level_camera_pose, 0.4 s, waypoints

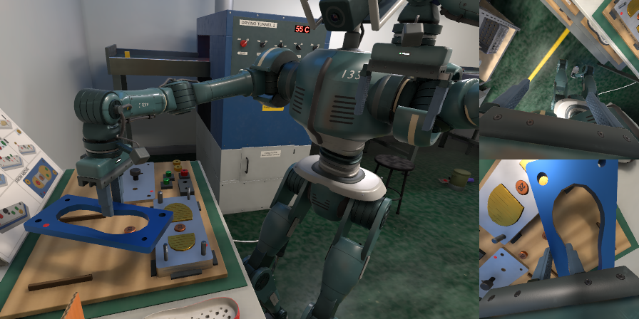R -243 335 489, 0 100 0, -17 0 -99, 27. L 288 111 500, 0 100 0, -70 0 71, 110. Base. Camera 444, 3 40 92, 100 -6 0
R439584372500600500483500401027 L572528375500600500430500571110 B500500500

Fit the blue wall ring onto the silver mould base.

R443581373500600499528499404000
